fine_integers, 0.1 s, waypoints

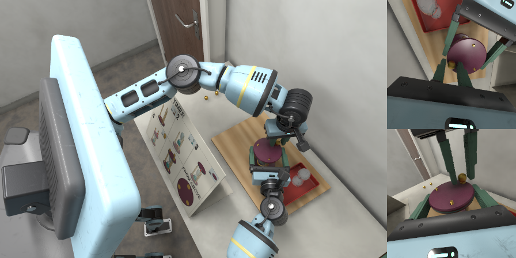R 613 188 133, 16 98 -14, 99 -17 -1, 95. L 646 203 165, -1 0 -100, -100 2 1, 26. Base. Camera 402 -124 886, -4 50 -86, 99 -9 -10
61258,18767,13324,-14464,-12114,-12447,9454,64645,20282,16460,21988,-22373,-72,2649,0,0,0

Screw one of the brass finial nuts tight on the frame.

61328,18768,13253,-14542,-12170,-12553,8400,64661,20233,16414,19344,-24648,-92,1049,43,35,-9
